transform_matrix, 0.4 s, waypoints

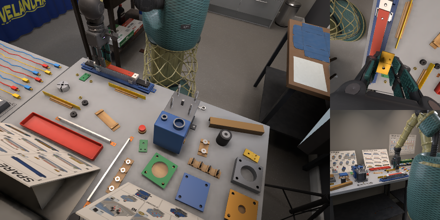R 471 -463 121, 1 0 -100, 81 -58 1, 32. Base. Camera 1212 -364 668, -60 18 -78, 19 98 8
matrix: 0.584 0.812 0.010 0.471 0.812 -0.584 0.004 -0.463 0.009 0.005 -1.000 0.121; gripper: 0.032
base: 0.000 0.000 0.000

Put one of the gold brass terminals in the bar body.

matrix: 0.581 0.814 0.004 0.392 0.814 -0.581 -0.005 -0.528 -0.001 0.006 -1.000 0.107; gripper: 0.000
